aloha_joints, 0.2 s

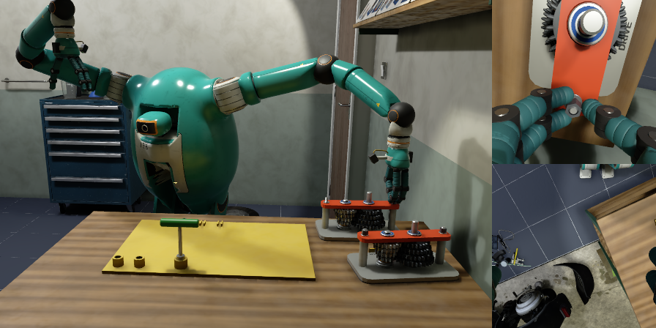R joints 107 72 -46 115 126 -115 -11, 315 -198 402, 0 0 -100, 0 100 0, 126, tips 0 -75 146, 12 74 147, -12 74 147. L joints 89 127 -128 66 -51 64 153, 82 787 111, 0 0 -100, -85 -52 0, 7, tips 0 15 146, 12 -8 146, -12 -9 147. Torso joints 479. Base. Camera 1347 933 507, -87 -42 -24, -44 90 1
[1.559, 2.218, -2.233, 1.151, -0.898, 1.118, 2.664, 0.06, 0.000, 0.015, 0.146, 0.012, -0.008, 0.146, -0.012, -0.009, 0.147, 1.866, 1.254, -0.805, 2.001, 2.201, -2.008, -0.184, 1.00, 0.000, -0.075, 0.146, 0.012, 0.074, 0.147, -0.012, 0.074, 0.147, 0.479, 0.000, 0.000, 0.000]

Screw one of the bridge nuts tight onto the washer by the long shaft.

[1.554, 2.210, -2.241, 1.145, -0.890, 1.115, 2.355, 0.04, 0.000, 0.014, 0.145, 0.012, -0.006, 0.146, -0.012, -0.008, 0.147, 1.858, 1.253, -0.808, 2.000, 2.197, -2.004, -0.189, 1.00, 0.000, -0.075, 0.146, 0.012, 0.074, 0.147, -0.012, 0.074, 0.147, 0.480, 0.000, 0.000, 0.000]
